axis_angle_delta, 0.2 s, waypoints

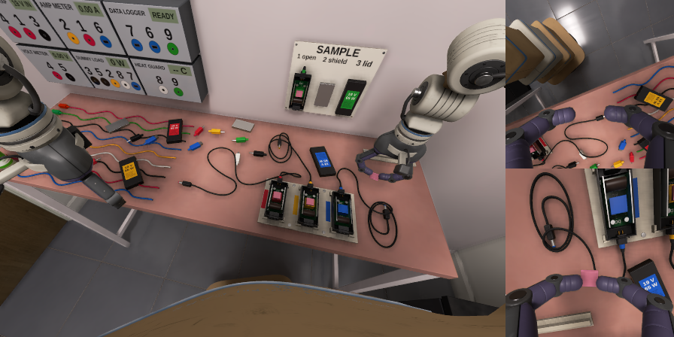R 347 -356 85, -1 0 -100, 53 85 0, 15, tips 0 -16 130, 0 15 130. L 288 232 206, 0 0 -100, 64 77 0, 32, tips 0 25 130, 0 -24 131. Base. Head -6 54. Camera 89 -9 525, 58 -6 -81, -10 -99 0

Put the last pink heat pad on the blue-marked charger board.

right position: 0.1 0.1 0.0; gripper: 0.0; thumb: 0.0 0.2 -0.1; index: 0.0 -0.4 -0.1
left position: 0.0 0.0 0.0; gripper: 3.2; thumb: 0.0 0.1 0.0; index: 0.0 -0.1 0.0
base: 0.8 0.4 -6.3
